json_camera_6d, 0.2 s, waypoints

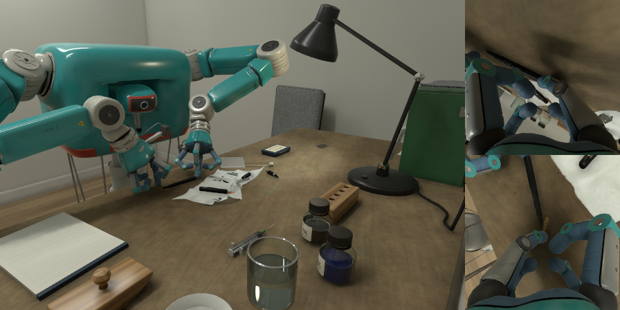R -188 68 739, 38 73 57, -24 67 -70, 6, tips 0 0 123, 19 0 91, 0 19 91, -19 0 91. L -97 54 818, -1 91 -41, -1 41 91, 6, tips 0 0 123, 20 0 91, 0 -19 91, -19 0 91. Camera 315, -1 -95 -31
{"right": {"position": [-0.188, 0.068, 0.739], "rotation": [0.894, -0.123, -0.430, -0.244, 0.672, -0.699], "gripper": 0.006, "thumb": [0.000, 0.000, 0.123], "index": [0.019, 0.000, 0.091], "middle": [0.000, 0.019, 0.091], "ring": [-0.019, 0.000, 0.091]}, "left": {"position": [-0.097, 0.054, 0.818], "rotation": [-1.000, -0.017, -0.001, -0.008, 0.408, 0.913], "gripper": 0.006, "thumb": [0.000, 0.000, 0.123], "index": [0.020, 0.000, 0.091], "middle": [0.000, -0.019, 0.091], "ring": [-0.019, 0.000, 0.091]}}

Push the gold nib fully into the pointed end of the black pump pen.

{"right": {"position": [-0.186, 0.075, 0.742], "rotation": [0.895, -0.124, -0.430, -0.243, 0.672, -0.700], "gripper": 0.006, "thumb": [0.000, 0.000, 0.124], "index": [0.019, 0.000, 0.091], "middle": [0.000, 0.019, 0.091], "ring": [-0.019, 0.000, 0.091]}, "left": {"position": [-0.097, 0.054, 0.818], "rotation": [-1.000, -0.017, -0.001, -0.008, 0.408, 0.913], "gripper": 0.006, "thumb": [0.000, 0.000, 0.123], "index": [0.020, 0.000, 0.091], "middle": [0.000, -0.020, 0.091], "ring": [-0.020, 0.000, 0.091]}}
